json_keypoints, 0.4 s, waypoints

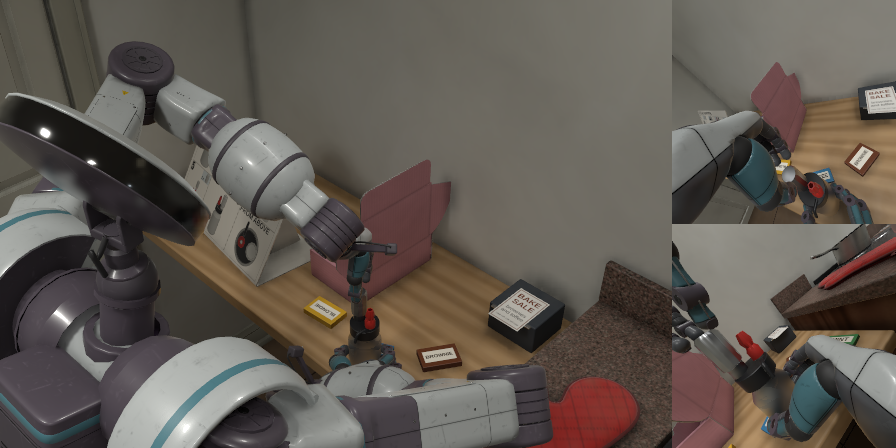R 585 105 68, 73 56 -38, 61 -79 0, 59, tips 22 16 153, 30 96 155, 6 96 155. L 593 130 236, 1 -1 -100, -81 -59 0, 37, tips 22 -29 153, 34 -87 155, 9 -87 155. Base. Camera -280 -701 1299, 56 57 -60, 69 -72 -3
{"right": {"points": [496.7, 37.1, 113.9, 560.4, 136.3, 68.2, 608.7, 73.3, 67.9], "thumb": [22.3, 16.2, 153.4], "index": [29.6, 96.2, 154.6], "middle": [6.1, 95.7, 154.6]}, "left": {"points": [591.1, 131.4, 355.5, 569.7, 112.8, 235.5, 615.9, 146.7, 235.7], "thumb": [21.6, -29.3, 153.0], "index": [33.9, -87.0, 154.8], "middle": [9.3, -86.9, 154.6]}, "base": [0.0, 0.0, 0.000]}

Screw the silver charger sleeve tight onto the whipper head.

{"right": {"points": [496.4, 37.0, 114.4, 564.6, 130.5, 69.0, 604.0, 79.1, 68.7], "thumb": [26.2, 51.3, 146.3], "index": [28.9, 73.8, 150.5], "middle": [6.6, 85.6, 152.7]}, "left": {"points": [590.5, 127.3, 337.1, 588.1, 100.3, 216.8, 595.1, 157.0, 217.5], "thumb": [21.8, -29.3, 153.1], "middle": [9.3, -86.7, 154.6]}}
